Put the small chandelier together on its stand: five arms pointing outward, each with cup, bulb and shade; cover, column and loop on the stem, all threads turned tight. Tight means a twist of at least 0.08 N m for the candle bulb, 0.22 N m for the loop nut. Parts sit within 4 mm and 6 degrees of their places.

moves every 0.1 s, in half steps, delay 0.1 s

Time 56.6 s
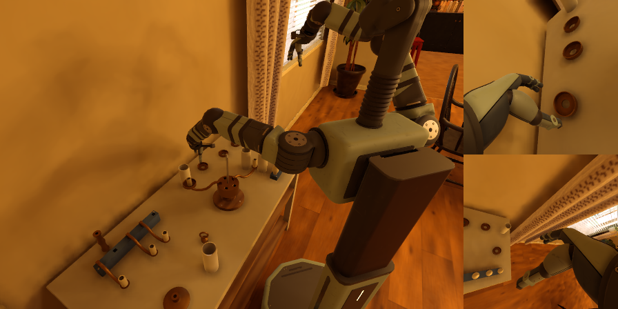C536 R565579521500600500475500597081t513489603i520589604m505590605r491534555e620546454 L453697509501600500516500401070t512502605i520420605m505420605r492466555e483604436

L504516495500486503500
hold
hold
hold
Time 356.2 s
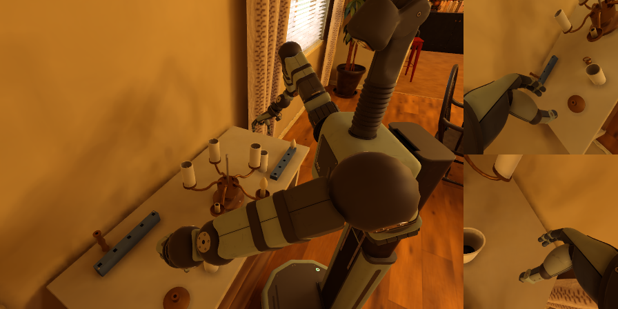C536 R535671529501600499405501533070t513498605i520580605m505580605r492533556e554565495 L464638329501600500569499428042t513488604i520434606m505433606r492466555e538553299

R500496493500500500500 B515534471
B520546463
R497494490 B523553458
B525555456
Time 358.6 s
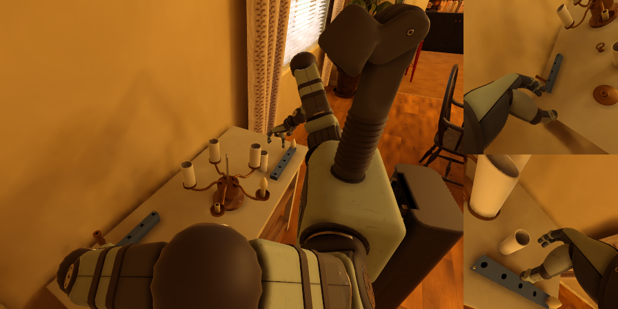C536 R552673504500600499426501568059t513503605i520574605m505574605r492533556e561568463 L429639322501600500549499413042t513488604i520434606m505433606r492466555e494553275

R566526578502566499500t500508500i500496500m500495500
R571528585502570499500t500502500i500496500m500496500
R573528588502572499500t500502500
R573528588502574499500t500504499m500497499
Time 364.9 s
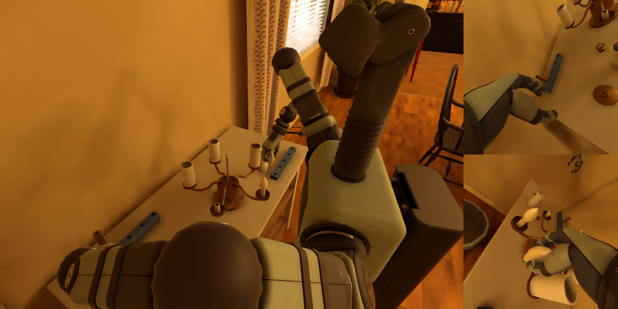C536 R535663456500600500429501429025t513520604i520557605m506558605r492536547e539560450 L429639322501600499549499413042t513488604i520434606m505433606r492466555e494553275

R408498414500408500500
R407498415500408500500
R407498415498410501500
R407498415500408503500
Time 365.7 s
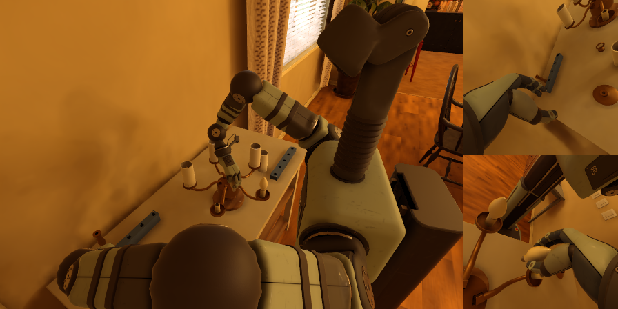C536 R494663419501600500555500417025t513520604i520557605m506558605r492536547e508567412 L429639322501600500549499413042t513488604i520434606m505433606r492466555e494553275

R448498454500448503500e484524485
R468498471498466501500e487522492
R485500486498482501500
R494500495498492501500
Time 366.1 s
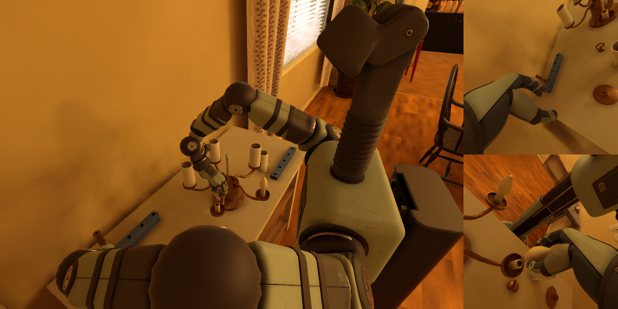C536 R482663408500600500584500445025t513520604i520557605m506558605r492536547e504571407 L429639322501600500549499413042t513488604i520434606m505433606r492466555e494553274

hold
R503498500500500500500
hold
Rt503516496m499492497r500501499
hold
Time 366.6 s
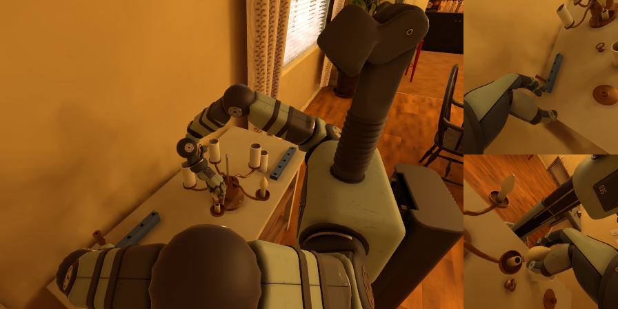C536 R481663407500600500586500449025t513520604i520557605m506558605r492536547e503572407 L429639322501600500549499413042t513488604i520434606m505433606r492466555e494553274

hold
hold
hold
R505502504
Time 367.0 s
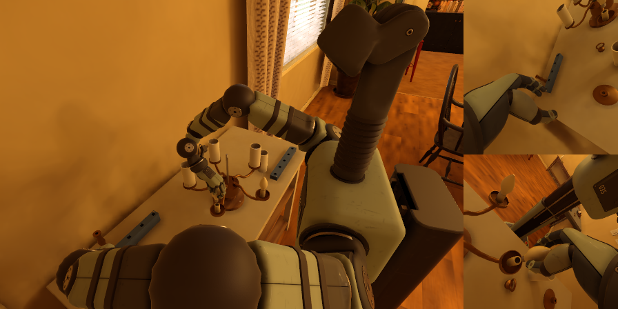C536 R481663407500600500586500449025t514520604i520557605m505557605r492537546e503572407 L429639322501600500549499413042t513488604i520434606m505433606r492466555e494553274

hold
hold
R504498502
Rt500516496m500493498
hold
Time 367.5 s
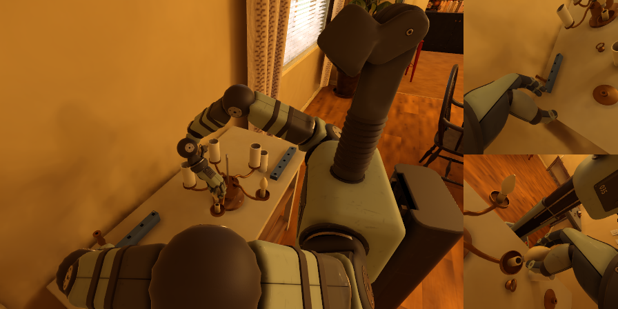C536 R481663408500600500586500449025t514520604i520557605m505557605r492537546e503572407 L429639322501600500549499413042t513488604i520434606m505433606r492466555e494553274

R503502500
R503506500502500499500
R503510500
R502510499502500499500
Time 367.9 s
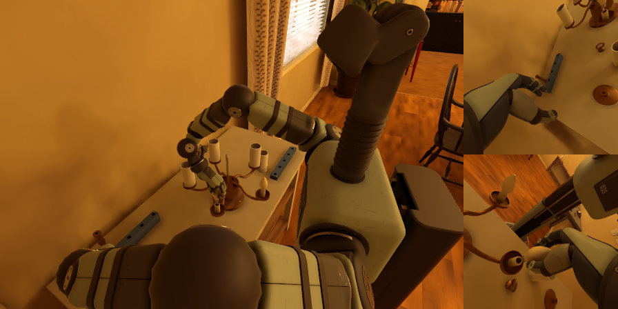C536 R481664408501600500586500449025t513520604i520557605m505557605r492537546e503573407 L429639322501600500549499413042t513488604i520434606m505433606r492466555e494553274

R502510499502500499500
R503510500
R504512502
R504512502
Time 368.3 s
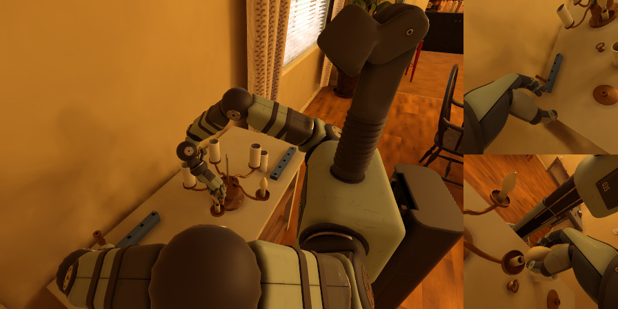C536 R481666407502600501586499449025t513520604i520557605m505557605r492537546e502575406 L429639322501600500549499413042t513488604i520434606m505433606r492466555e494553274

R503510500
R503510500
R504510502
R504510502
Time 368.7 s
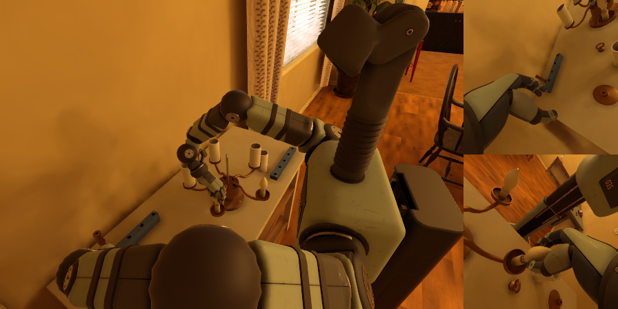C536 R481669407502600501586499449025t513520604i520557605m505557605r492537546e501577406 L429639322501600500549499413042t513488604i520434606m505433606r492466555e494553274

R503510500
R503508500
R503506500
R504498502
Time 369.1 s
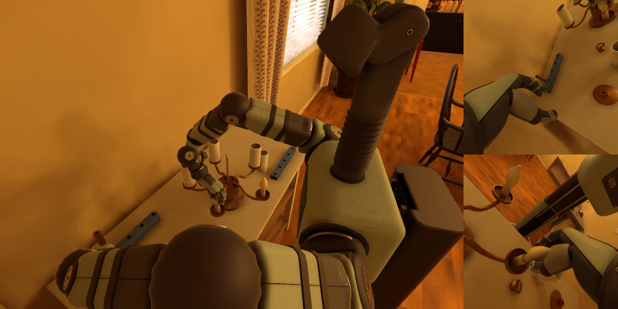C536 R481671407502600501586499449025t513520604i520557605m505557605r492537546e501578406 L429639322501600500549499413042t513488604i520434606m505433606r492466555e494553274

hold
hold
R503500500
hold
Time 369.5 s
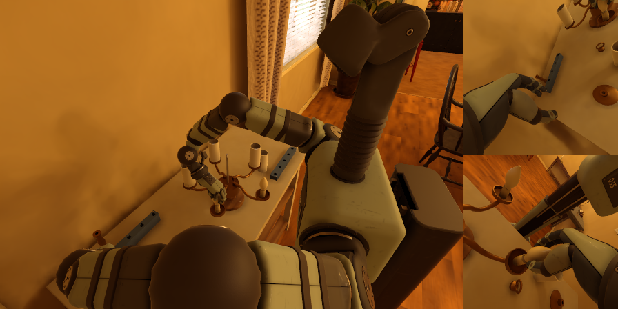C536 R481671408502600501586499449025t513520604i520557605m505557605r492537546e501578406 L429639322501600500549499413042t513488604i520434606m505433606r492466555e494553274

hold
Rt501519495i498491498m500491497
Rt501520494i498490497e501500512
Re505494516
R503500500500516500500e510488533
R503500500500560500500
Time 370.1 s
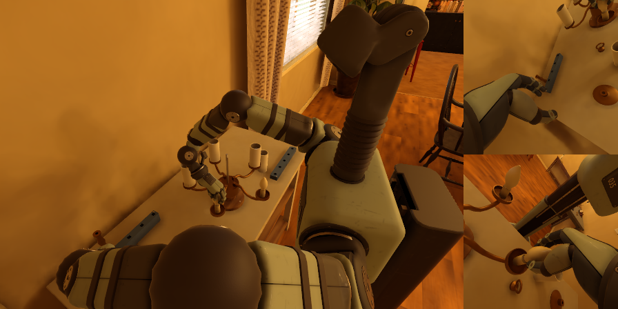C536 R481671408502600501585499448025t513520604i519557605m505557605r492537546e502577407 L429639322501600500549499413042t513488604i520434606m505433606r492466555e494553274

R504500502501598502500
R504500502501612502500
R503500500498614501500
R503500500498612501500
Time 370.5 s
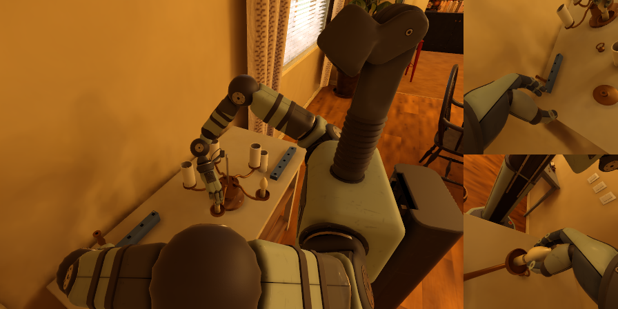C536 R481671408502600501532500405025t512520604i519557605m505557605r492537546e507570420 L429639322501600500549499413042t513488604i520434606m505433606r492466555e494553274

R503500500501612502500
R503500500501614502500
R503500500501612502500
R503500500501612502500
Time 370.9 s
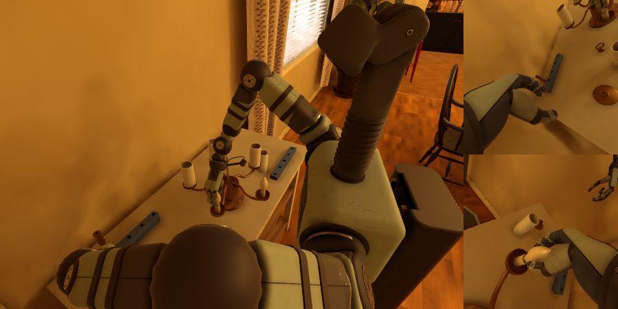C536 R481671408501600500451500413025t512520604i519557605m505557605r492537546e516562427 L429639322501600500549499413042t513488604i520434606m505433606r492466555e494553274

R501500502501608502500
R501502502501600502500
R503502500501590502500e493484448
R503502500501582502500e493488450
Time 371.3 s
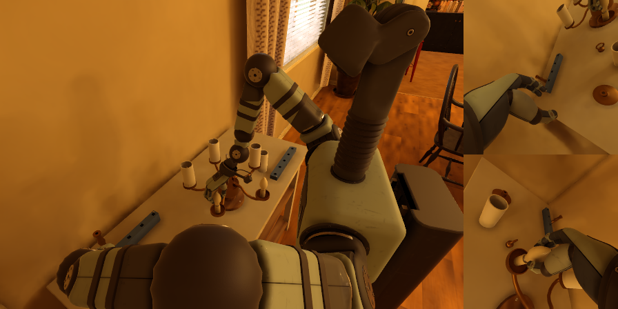C536 R481671408500600500404500471025t512521604i519557605m505558605r492537546e519556421 L429638322501600500549499413042t513488604i520434606m505433606r492466555e494553274

R501500502500574500500e486492428
R501500502500568500500e481500407
R501502502501570502500e480510410
R501502502501574502500e480518430
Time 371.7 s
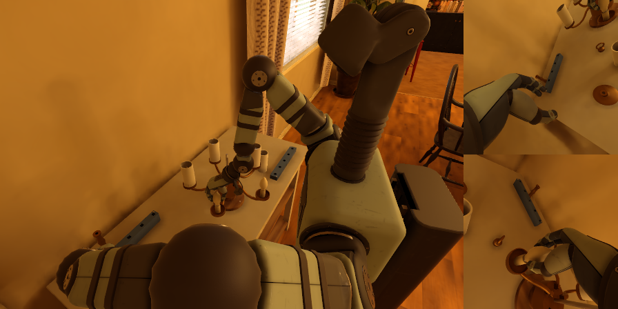C536 R481671408500600501403499524025t512520604i519557605m505558605r492537546e517554407 L429639322501600500549499413042t513488604i520434606m505433606r492466555e494553275

R501500502501578502500e478524454
R501502502500586500500e472530483
R501502502500600500500e467540502
R502500503501612502500e466544505
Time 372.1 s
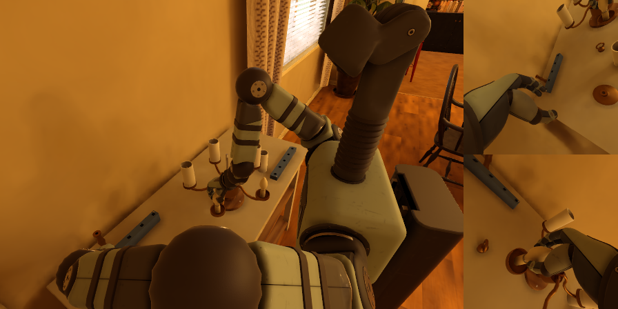C536 R481671408500600502433499574025t512520604i519557605m505557605r492537546e512558397 L429638322501600500549499413042t513488604i520434606m505433606r492466555e494553275

R502502503501616502500
R502502503501616502500
R504500502500616503500
R504502502500614503500
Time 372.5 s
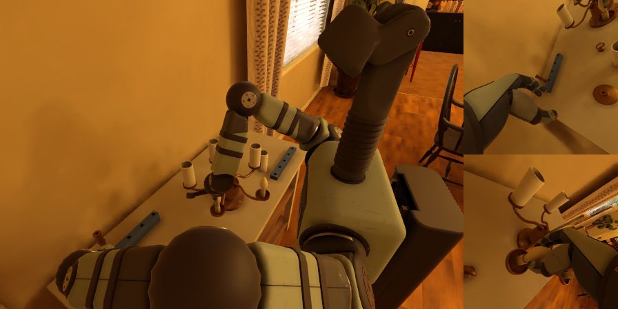C536 R481671408500600503511497599025t512520604i519557605m505557605r492537546e506567397 L429639321501600500549499413042t513488604i520434606m505433606r492466555e494553275

R502502503498614501500
R502502503500614500500
R504502502500612500500e483540530
R503502500498608501500t504520494i499491498m500490496
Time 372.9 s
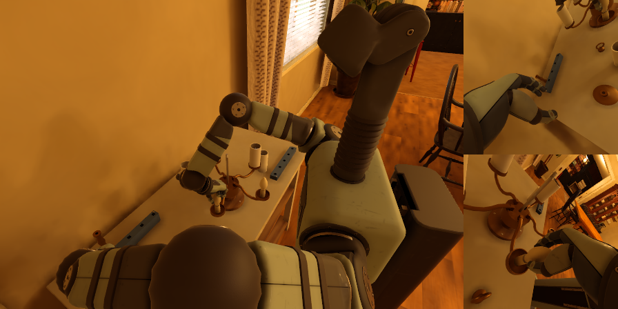C536 R481672408501600503582497558025t512520604i519557605m505557605r492537546e501576401 L429639322501600500549499413042t513488604i520434606m505433606r492466555e494553275

R501500502500596503500e496522555
R502500503500572500500
R504500502500536500500
hold
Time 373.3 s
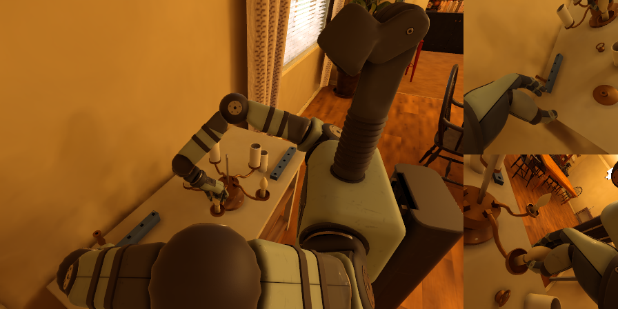C536 R481671408502600502600498500025t513520604i520557605m505557605r492537546e500581412 L429639322501600500549499413042t513488604i520434606m505433606r492466555e494552275

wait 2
Rt501511498i499494499m500495498
R504498502t500501500i500499500m500499500
Rt500499500i500501500m500501500
R504498502500492500500
